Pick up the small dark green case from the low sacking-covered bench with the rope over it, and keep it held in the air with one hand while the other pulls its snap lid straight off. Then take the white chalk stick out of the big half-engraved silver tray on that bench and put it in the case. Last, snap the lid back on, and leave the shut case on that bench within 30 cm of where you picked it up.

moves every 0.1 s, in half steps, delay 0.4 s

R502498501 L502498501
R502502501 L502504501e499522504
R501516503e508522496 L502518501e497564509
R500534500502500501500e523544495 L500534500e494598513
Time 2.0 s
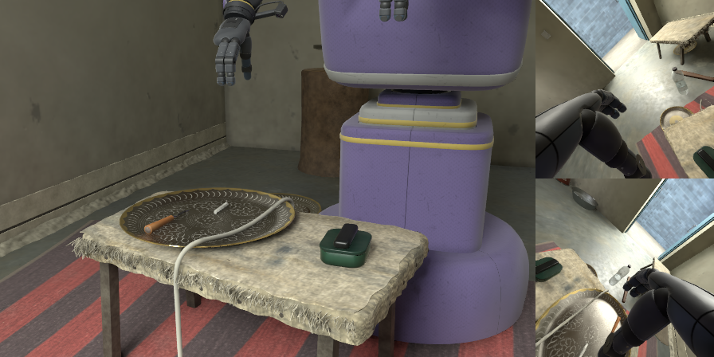C516 R488524510499600500465500406083t517489604i526592607m507592607e488484607 L551495443500600500535500593083t517511604i526408607m507408607e632457441

R498552499504500499500e524552491 L500546500502500501500e490610516
R500562500505500497500e512548489 L502550501e492608518
R502560501505500497500e500540487 L501546503e489596513
R501556503507500498500e494538487 L501542503e488588511
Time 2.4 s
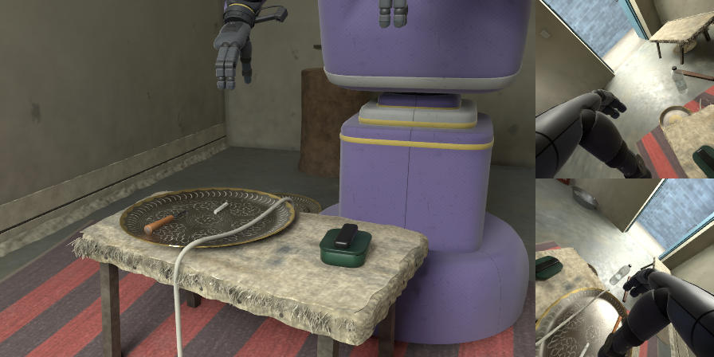C516 R488530510500600502465501406083t517489604i526592607m507592607e490488607 L550501443500600500535500594083t517511604i526408607m507408607e631469443

R501550503507500498500e494536487 L502534501e487580508
R501550503507500498500e494536487 L502534501e485580512
R501548503505500497500e494536487 L501534503e485578514
R501546503505500497500e493534489 L501532503498500499500e487564502
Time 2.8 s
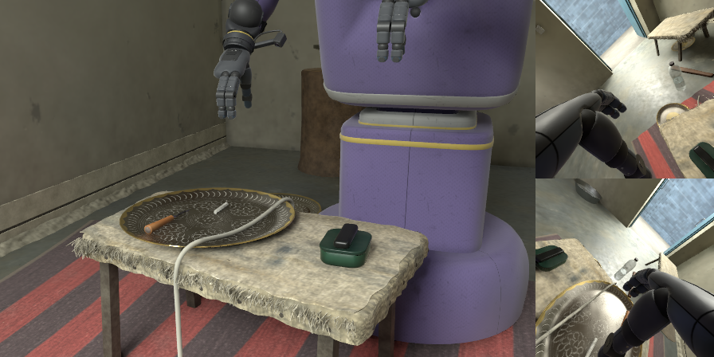C516 R488544510502600507465507407083t517489604i526592607m507592607e491497605 L550512443500600501535499594083t517511604i526408607m507408607e629491446

R501534503505500497500e492532491 L501522503e488538479
R501516503e494520494 Le494510473
hold
hold
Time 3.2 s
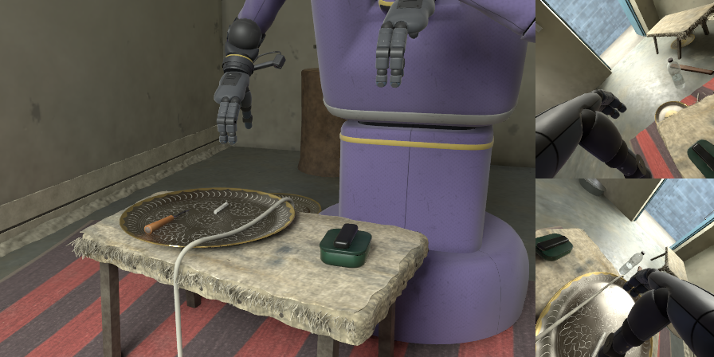C516 R488554511504599510465511407083t517489604i526592607m507592607e491504604 L551519443500600501535500594083t517511604i526408607m507408607e626508448

L503500503500500500500
L502500501
hold
Lt500503499i500497499m500497499
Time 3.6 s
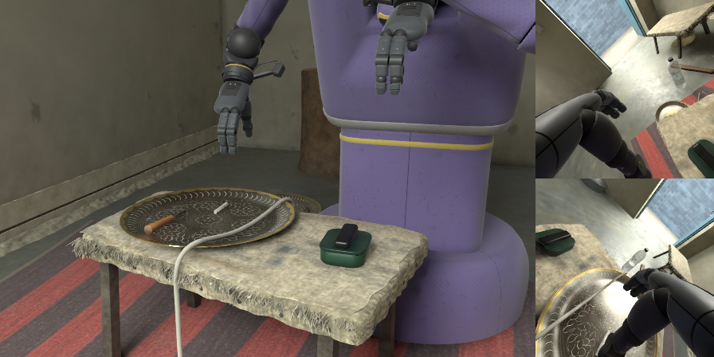C516 R488556511504599512465512407083t517489604i526592607m507592607e490506603 L551520444500600500535500593083t517511604i526408607m507408607e624509444

Lt500509496i500491495m500491495
Lt499514492i500485491m500486491
Lt500517488i500484489m500486490
Lt500512490i500487490
Lm500493493
